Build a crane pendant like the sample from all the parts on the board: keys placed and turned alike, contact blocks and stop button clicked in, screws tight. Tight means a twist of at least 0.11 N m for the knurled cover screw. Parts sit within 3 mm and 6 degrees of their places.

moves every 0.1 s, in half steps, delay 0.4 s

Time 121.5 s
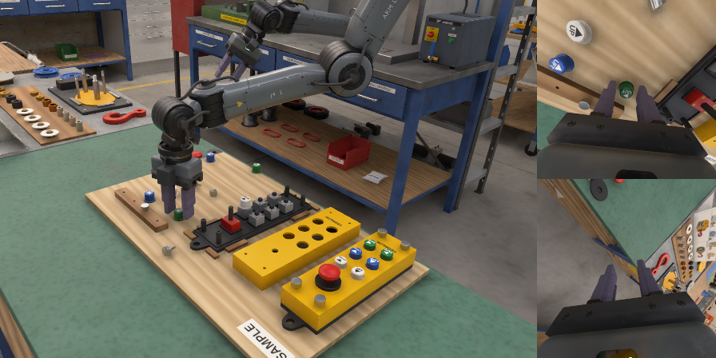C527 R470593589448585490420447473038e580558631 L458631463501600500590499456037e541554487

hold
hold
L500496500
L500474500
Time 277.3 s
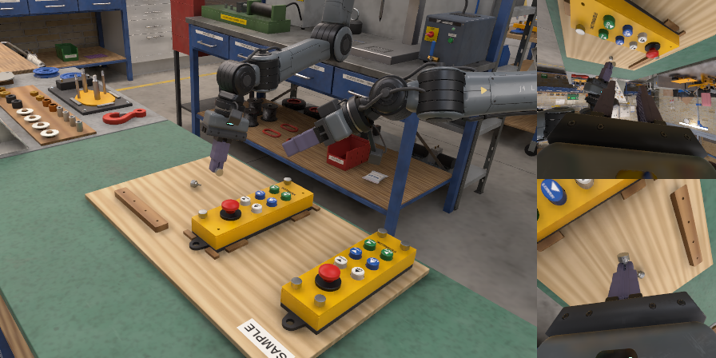C527 R475617491478593470413468463002e545558573 L514588463422557526457480412038e644546447

R536436494450464514500e497504533 L467498541457532530500
R536438491450466517500 L460508537468522523500
R525462482462476513500 L458514528481512512500
R509492473481488505500 L459518522
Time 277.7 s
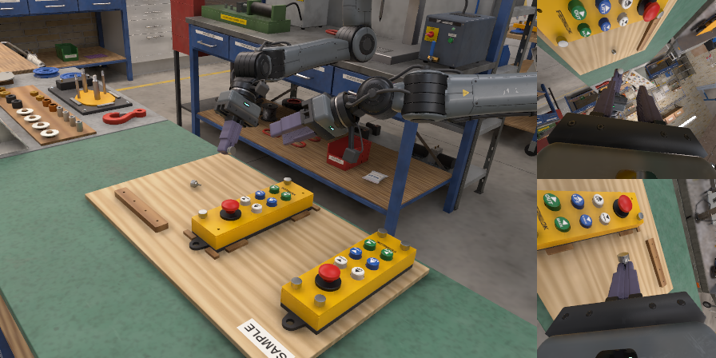C527 R481604489477571433432439460002e562560579 L507586473418548531443438446038e640547446

R501504475 L471512510
R500504488 L489506503500500500500
L500502500
hold
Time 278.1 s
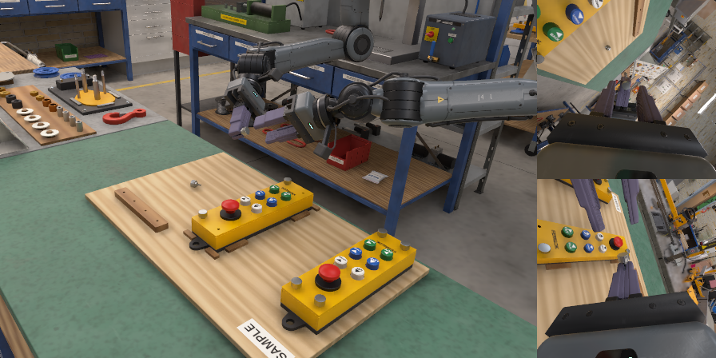C527 R486594486487545412446422468002e561560585 L499588480416543533447421469038e633550448

hold
hold
hold
hold
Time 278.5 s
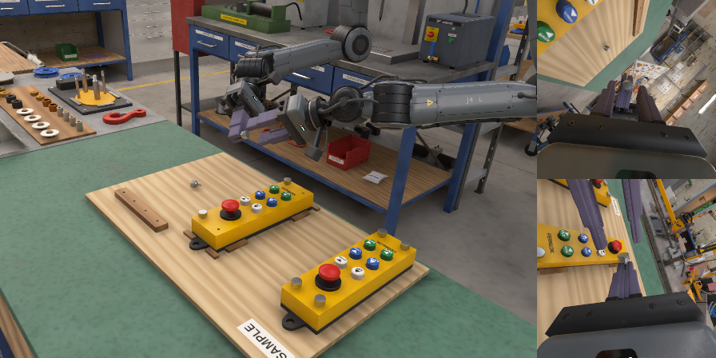C527 R486595484488544411447421469002e560560583 L496589481416543533447421469038e629551449

hold
hold
L501502498
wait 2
L499500502
L488506505500498500500
L477510507498496499500
L475512511
L479510508500500500462
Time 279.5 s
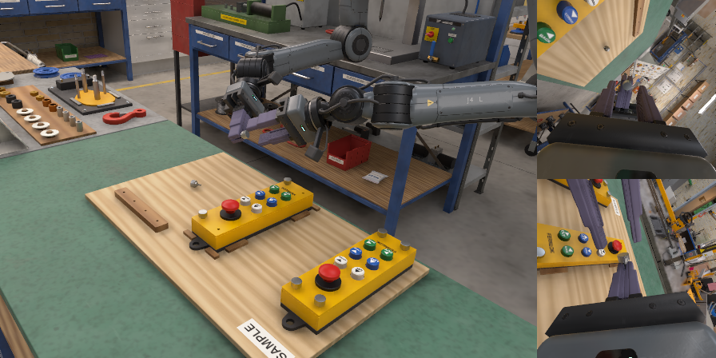C527 R486595484488544411447421469002e560560583 L496589481416543533447421469038e629551449

L489504503
L497500501
hold
hold
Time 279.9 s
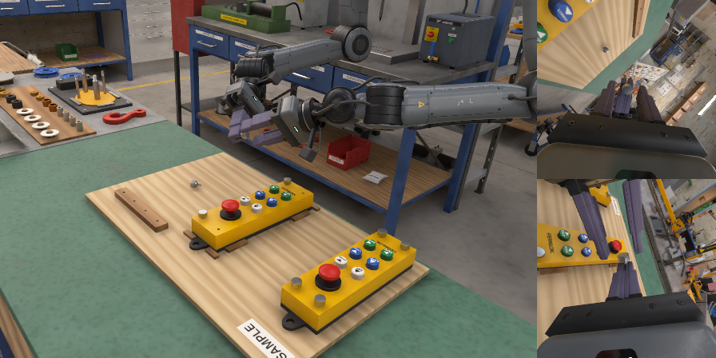C527 R486595484488544411447421469002e560560583 L492591483416544532447421469038e626553451

hold
R498498499500500500516
hold
hold
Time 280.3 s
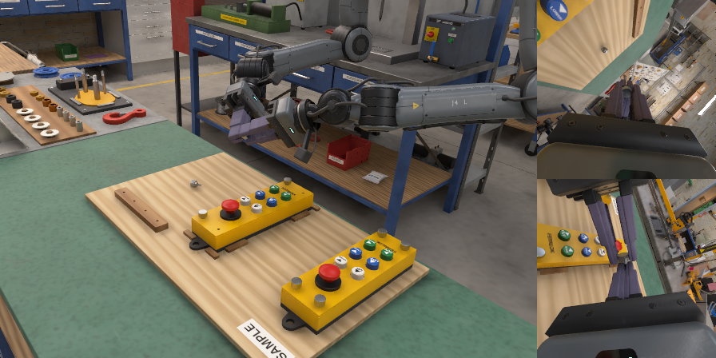C527 R486595484488544411447421469002e560560583 L491592483416544532447421469017e624553452

hold
hold
hold
R502500504 L501498498
R505490524 L515492495
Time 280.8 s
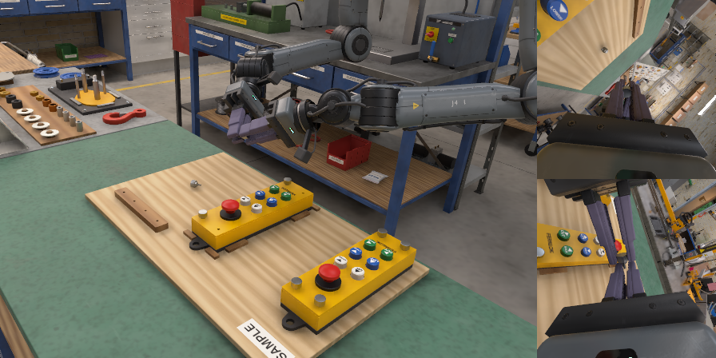C527 R486594484488544411447421469016e560560583 L491592483416544532447421469016e624553452

R502484543505502503500 L527488490503498499500
R480508542527508518500 L526496492521486489500
R454536531548512533500 L515504495538472478500
R445542526553512536500e510500506 L509508496542468476500
R452538525552512533500e496502514 L510508499539470477500
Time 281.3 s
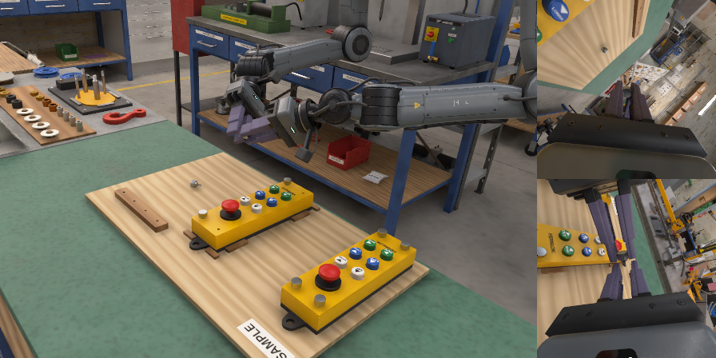C527 R487593486488544411447421469018e560560584 L492591482416544532447421469016e626553451

R457536526552512531500e464504534 L511510497539470477500
R453538528555510528500e416502543 L511510497542466476500
R450540533559510526500e383496529 L510510499545460475500
R451544536557502506500e395492489 L513512498550456474500
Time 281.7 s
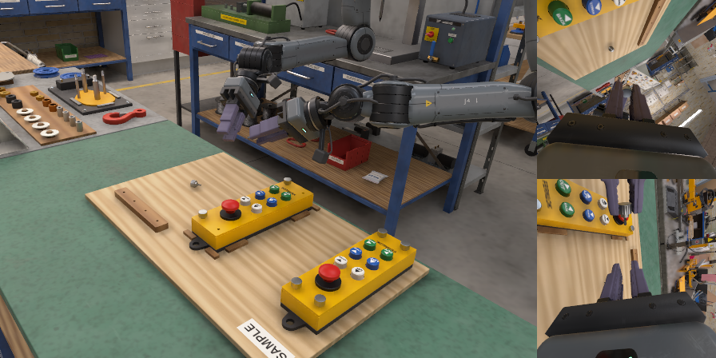C527 R479599494471563428460424449018e563560588 L496591481417548528446439443016e630554455

R458546536554496476500e426490445 L515512495553452473500
R462542529546492453500 L515512495552448475500
R470538527538488439500 L514512496554446476500e505510575
R482530522529490443500 L515514497553444478500
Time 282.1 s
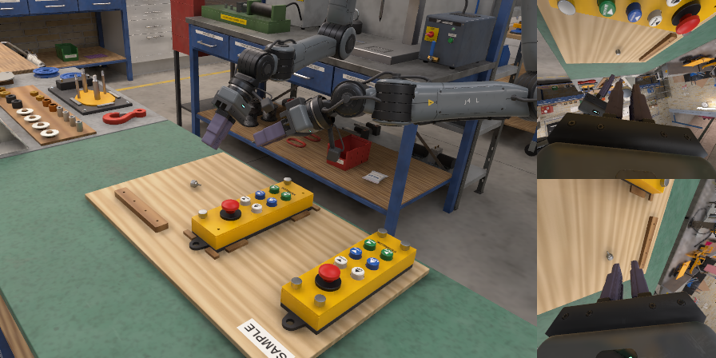C527 R469607499452578461469443424018e547560595 L499594481419555523457472414016e632556463

R489520514520492458500 L515514497552444479500
R495510509512494477500 L516512496551442481500
L516512496548440482500
L515512497547440484500
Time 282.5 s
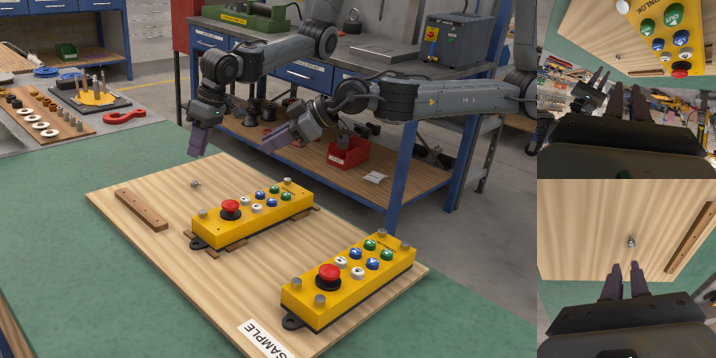C527 R460618507487599492465488407018e531555572 L503597480424563515499522402016e633559481

L515512497548438486500
L515512495547436488500
L516514496544436489500e494486554
L516514496544436489500e500492523
